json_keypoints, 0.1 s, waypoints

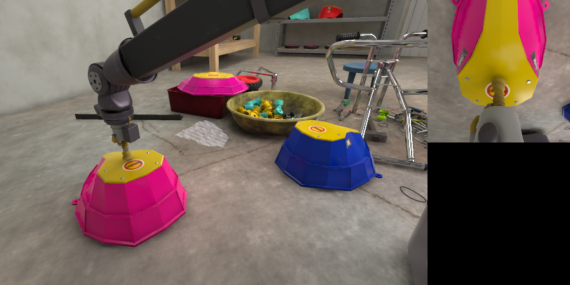R 892 -26 154, 0 0 -100, 0 -100 0, 0. Camera 462 312 443, 43 -78 -45, -88 -47 -2
{"arm": {"points": [892.4, -25.6, 274.4, 892.4, -15.6, 154.4, 892.4, -35.6, 154.4]}}

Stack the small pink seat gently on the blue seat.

{"arm": {"points": [892.4, -25.6, 268.4, 892.4, -15.6, 148.4, 892.4, -35.6, 148.4]}}
